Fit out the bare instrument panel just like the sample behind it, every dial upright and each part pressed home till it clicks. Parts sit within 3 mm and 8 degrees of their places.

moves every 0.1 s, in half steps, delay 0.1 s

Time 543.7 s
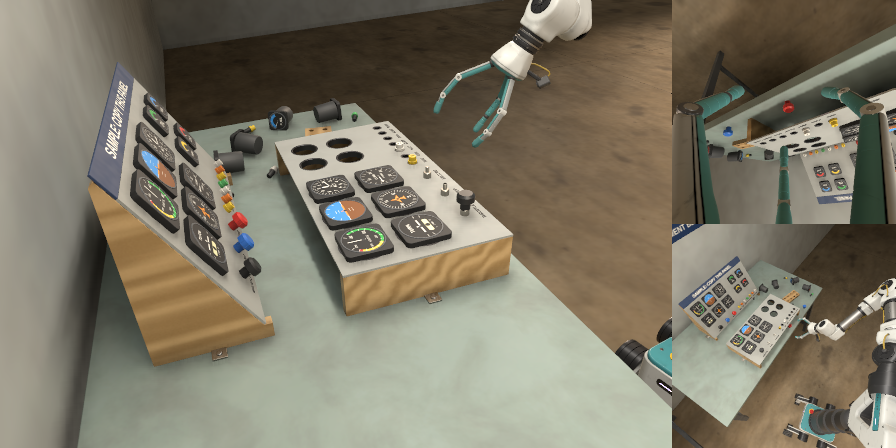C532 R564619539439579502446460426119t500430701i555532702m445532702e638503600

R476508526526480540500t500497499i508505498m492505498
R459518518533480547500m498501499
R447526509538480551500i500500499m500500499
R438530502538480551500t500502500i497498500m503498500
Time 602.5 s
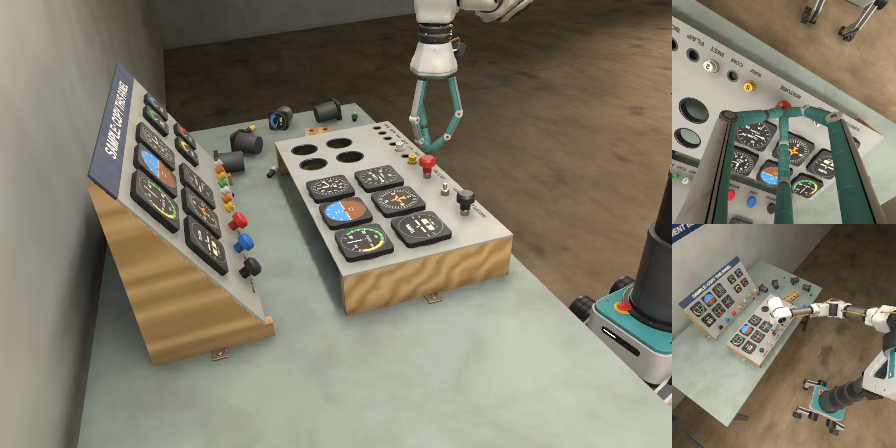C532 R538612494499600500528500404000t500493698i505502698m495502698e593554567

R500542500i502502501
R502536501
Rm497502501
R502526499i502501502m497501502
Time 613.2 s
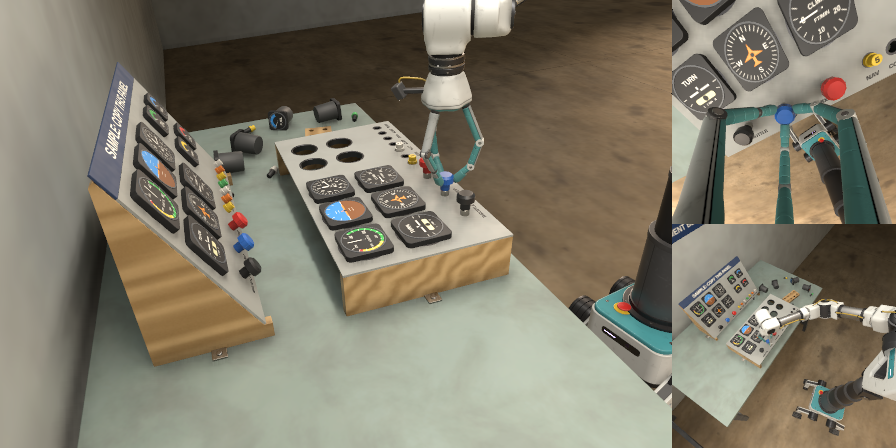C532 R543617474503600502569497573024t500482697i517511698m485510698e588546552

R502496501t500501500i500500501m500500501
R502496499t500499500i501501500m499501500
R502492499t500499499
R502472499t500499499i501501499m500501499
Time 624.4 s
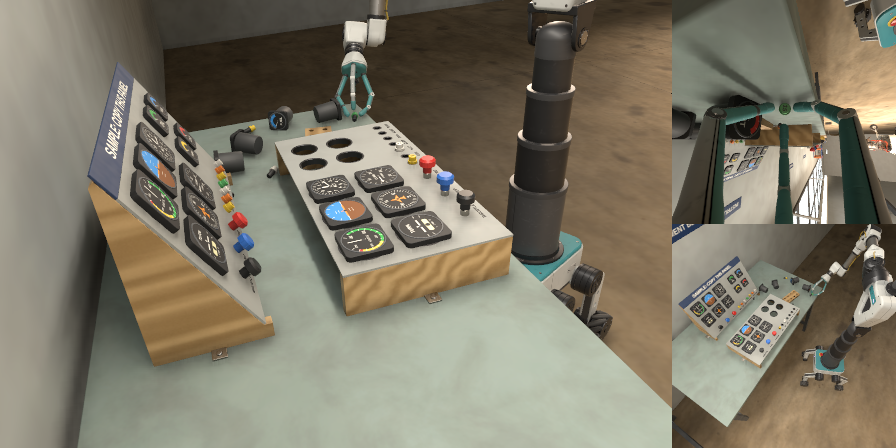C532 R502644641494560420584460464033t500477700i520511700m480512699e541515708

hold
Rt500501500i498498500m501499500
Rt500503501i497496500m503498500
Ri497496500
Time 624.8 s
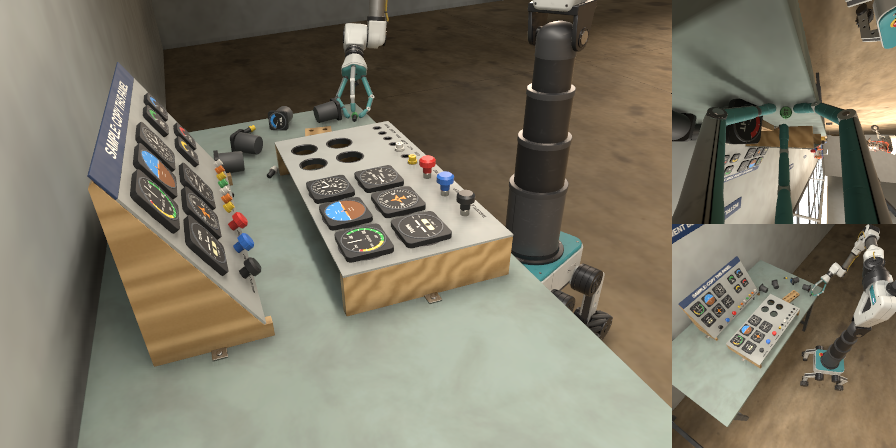C532 R502644641493560420585461464028t500481698i517512699m481511699e541515708

Rt500502501i497497500m503498500
R504502499t500503501i497497501m503498501
Rt500503501i497497501m503498501
Rt500503501i496497500m504498500
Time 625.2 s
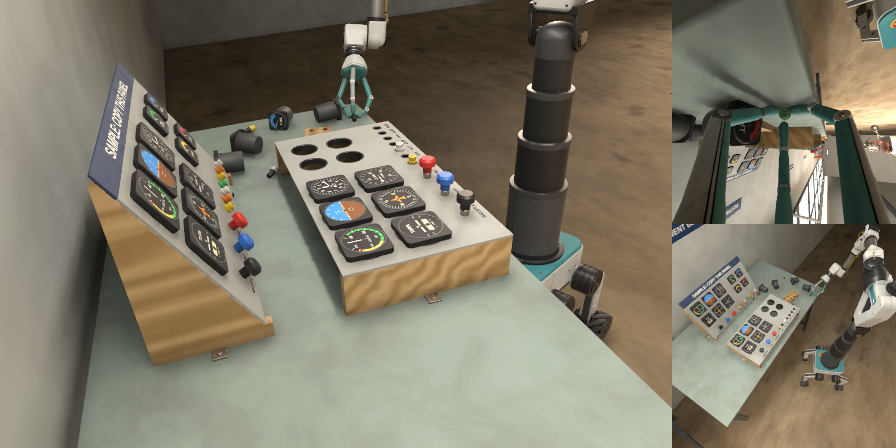C532 R502645641494560420585461464018t500487699i512509700m485509700e540515708

Rt500498500i501499499m505497499
Rt500503499i495496498m505497498
Rt500509497i487491495m512493496
Rt500515494i480487491m519489492
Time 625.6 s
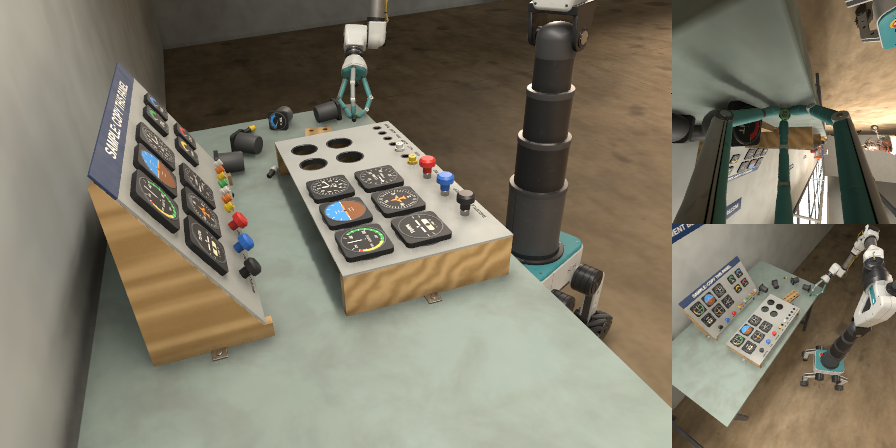C532 R502645641494560420584461464014t500488699i511508700m487507700e540515708

Rt500516494i479486491m521488491
hold
hold
R502468508m520489492e513482509
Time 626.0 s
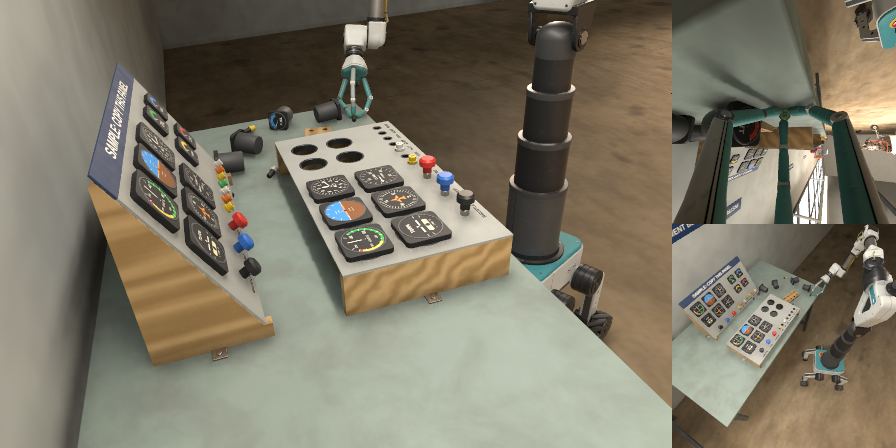C532 R502645641494560420584461464013t500489698i510508699m487507699e540515707

R505436515e531460522
R505414515t500513495i483487492m517492493e538442524
R505410509t500510497i486489494m514494495e530438518
R502414501
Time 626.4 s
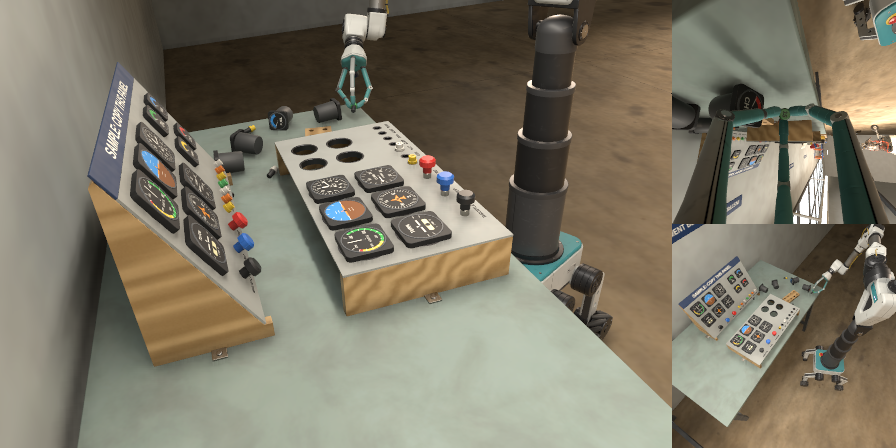C532 R503634643494561421584461463013t500489698i511508699m488507699e547507712

R502418499i486488494
R504420499m513493495e531450507
R504418501e528448504
R504412499e529444500
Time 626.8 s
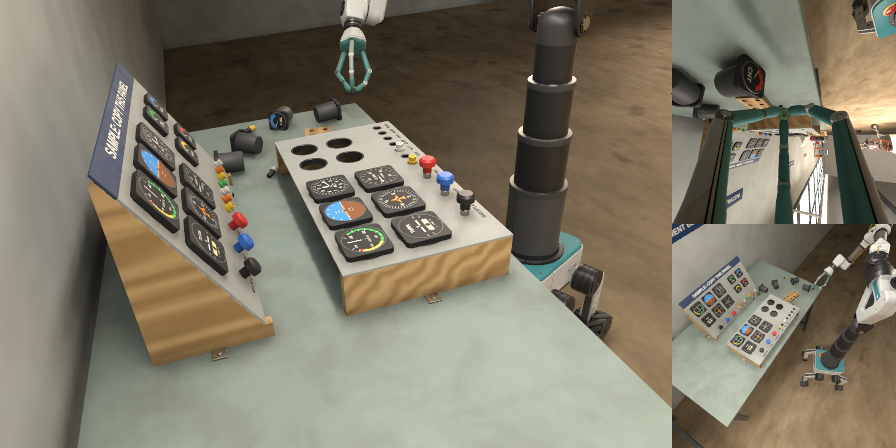C532 R503622643494561421584461463013t500488699i511507700m488507699e553498715

R501410496e533448499
R501432496498498501500t500512496i484489493m514493495
Rt500514495i482488492m516491494
R501484498t500515495i480486491m518490493
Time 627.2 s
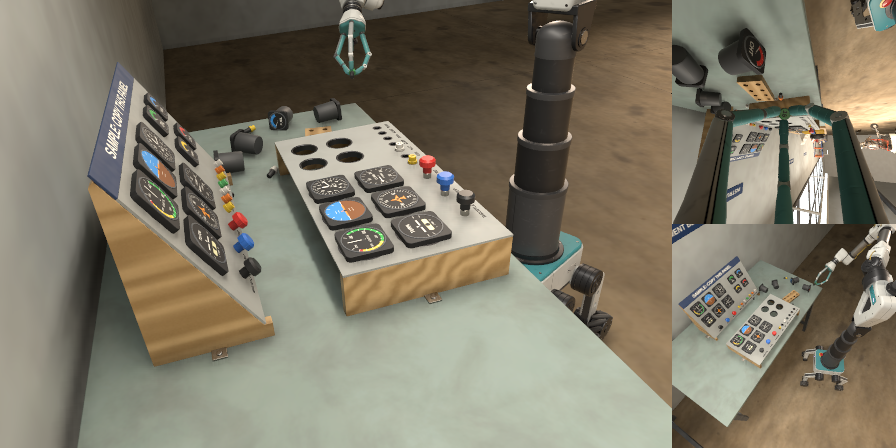C532 R503610643494561421584461464013t500489699i511508700m488507699e558490715

Rt500516494i479485490m519489492
Rm519490492
hold
hold
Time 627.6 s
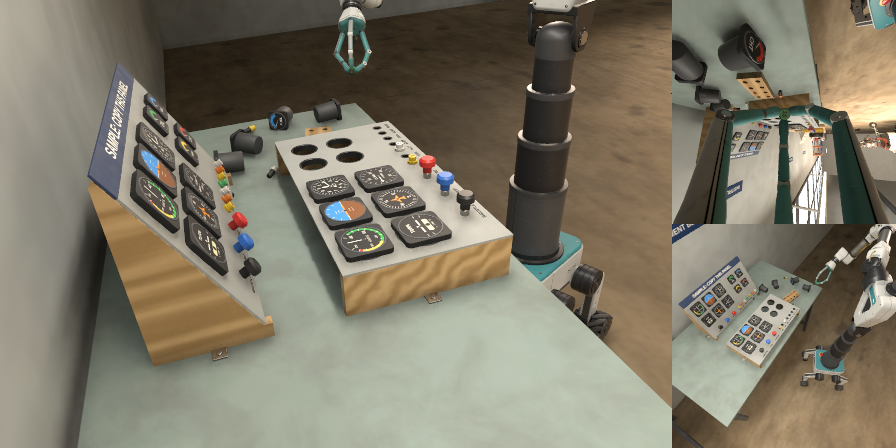C532 R503610643494560420585460464012t500489698i511508699m488507699e558490715

hold
R500502500
hold
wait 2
R501498498
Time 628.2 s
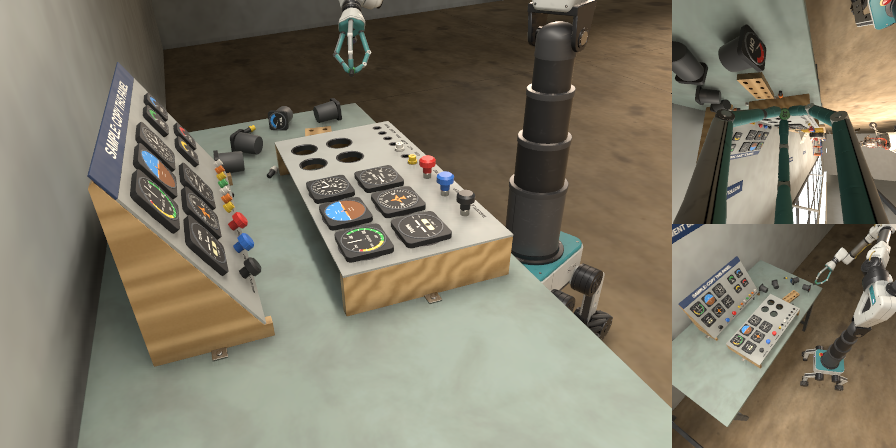C532 R503611643494560420584460464012t500489698i511508699m488507699e558491715

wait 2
B499498503
B497496511
B493493522
B488490533
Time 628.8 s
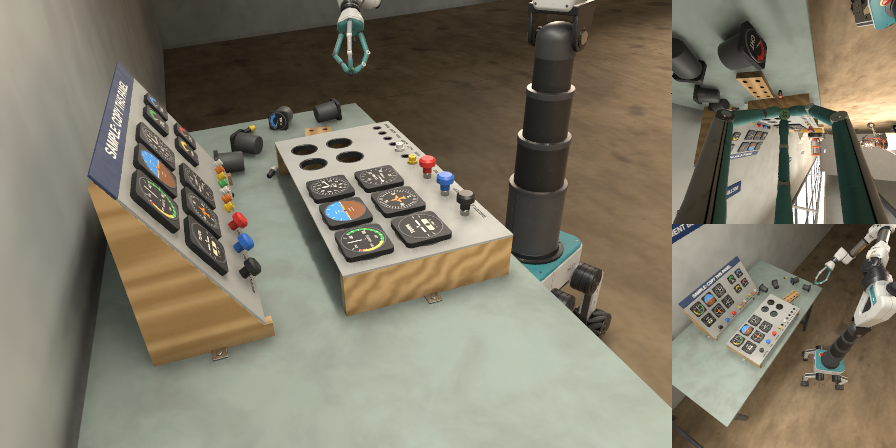C532 R501610641497560420586461467012t500489698i511508699m488507699e554491714

Rt500513496i483486492m516492494 B484486544
Rt500510496i486487493m513494495 B481483554
B479480562
B477478569
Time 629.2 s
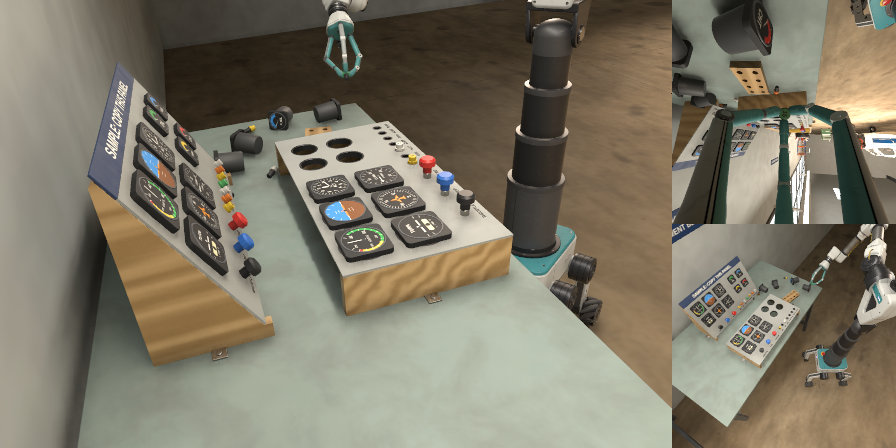C532 R497610630509560421590461480013t500488698i511507700m488507699e537491711

Ri485489494m512493496 B475476574
B474475578
B473474580
B473475580
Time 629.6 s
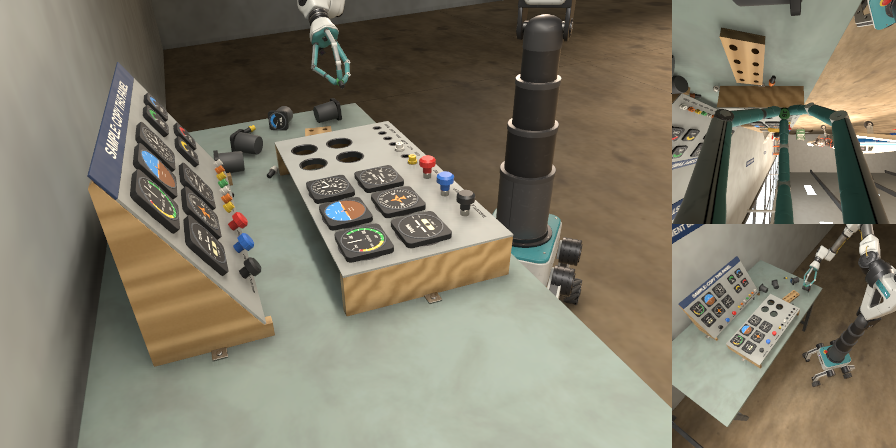C532 R493611614527560425592460501013t500488698i512507700m488507699e514491701

B474475578
B476476575
B477478570
B479481562
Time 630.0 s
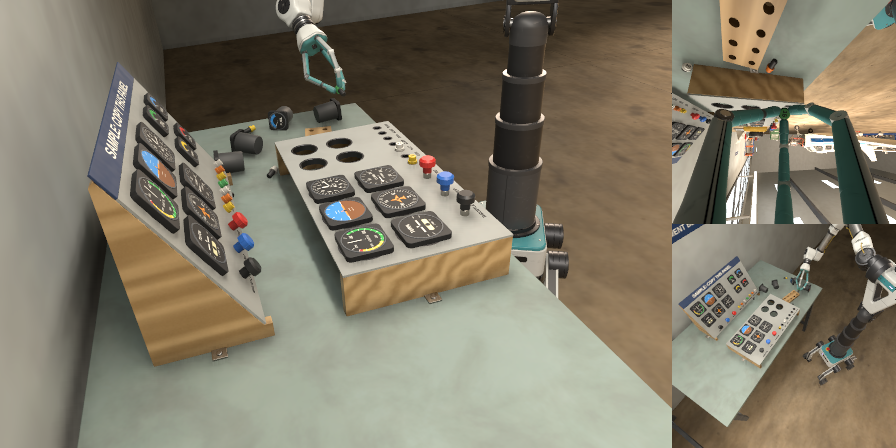C532 R493611596543560433589460522013t500488698i512507700m488507699e494491687

B481483554
Rt501511497i484489493m511492495 B485486545
B488489534
B492493523
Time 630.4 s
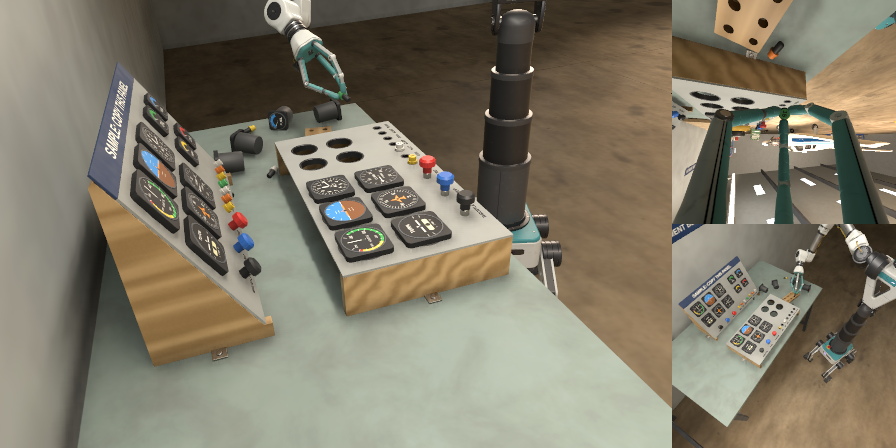C532 R495611586552560439585460534013t500488699i511507700m488506699e484491676

B496497511
hold
hold
R511496488492488515500 B500500500
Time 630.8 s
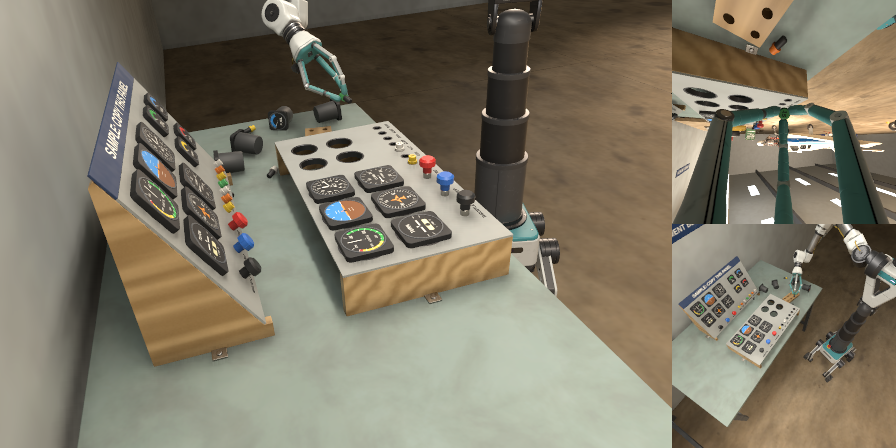C532 R495610585553560440585461535013t500488699i511507700m488506699e483490674

R516498477486474529500
R523498464477460542500
R527498457473452552500
R531498456470448555500
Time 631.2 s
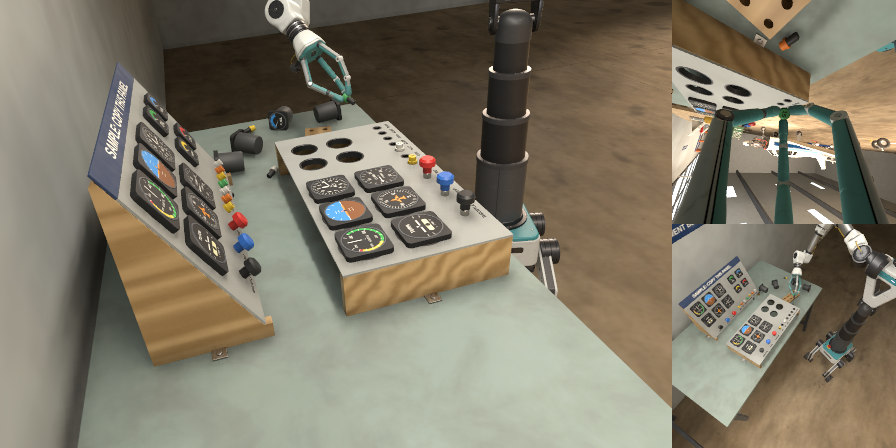C532 R498611580551564443582482553013t500488699i511507700m488506699e482491674

R532498453471446557500
R532498453471446557500
R532498453471446557500
R529498458474448553500t501512497i484489493m511494496
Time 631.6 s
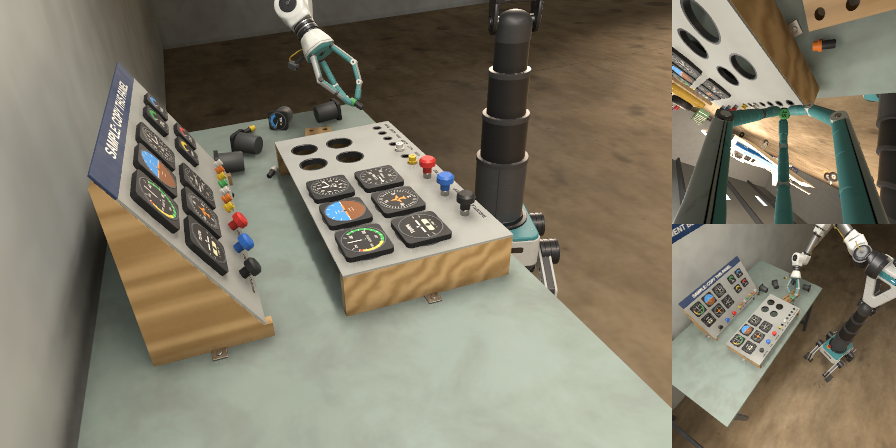C532 R503611573546571447563516576013t500488699i511507700m488506699e481493673

R528496460477450549500
R525498465481456541500
R524498468482458537500
R525498465482456539500
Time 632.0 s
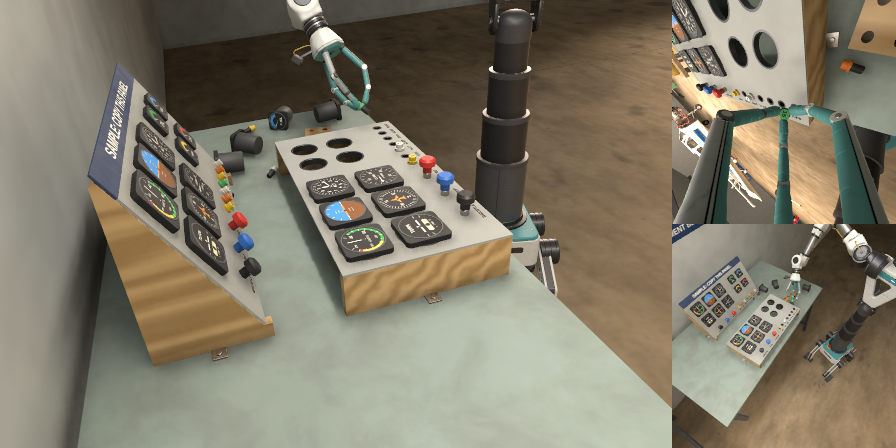C532 R506612567542576449534539586013t500488699i511507700m488506700e480494670

R527496463481450543500
R531498457481442547500
R533498455481440547500
R529498458482442545500t501512496i484488493
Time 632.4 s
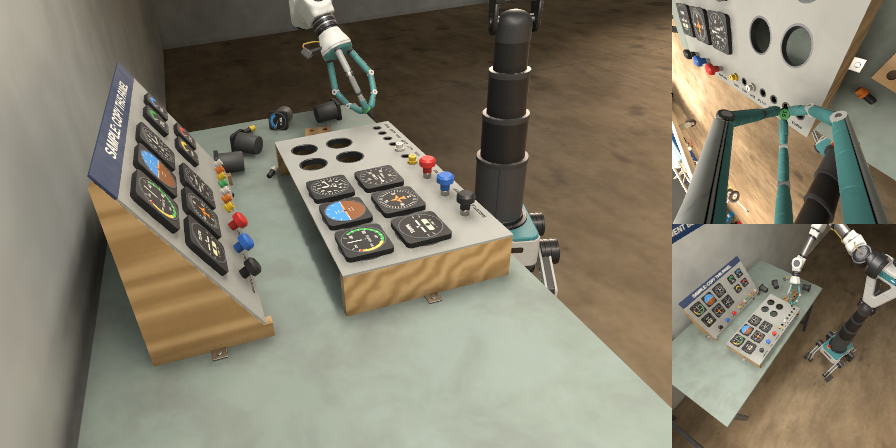C532 R510612561537580453496552585013t500488699i511507700m488506700e478494663

R527498463485448540500
R523498466487452535500
R524498468489454533500
R525498464488448537500
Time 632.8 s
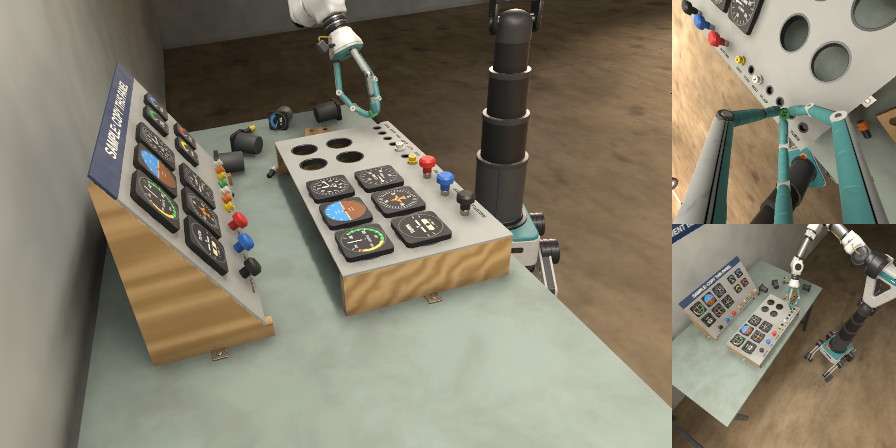C532 R514612555533584456461554575013t500488699i511507700m488506700e477495655

R530498460487440539500
R533498455488434543500
R535498454488430545500
R532498453490430545500
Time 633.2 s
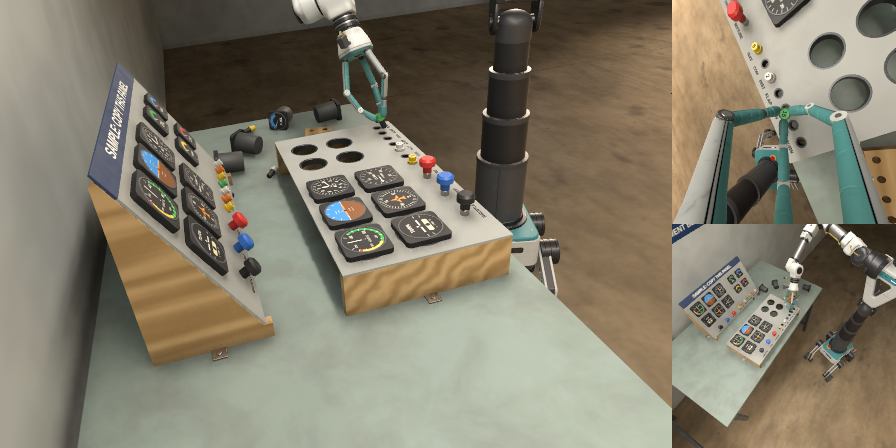C532 R518613548528587460427546551013t500488699i511507700m488506700e475500648

R531498456490432543500
R527498459492438538500
R523500466493446533500
R521508473493456527500
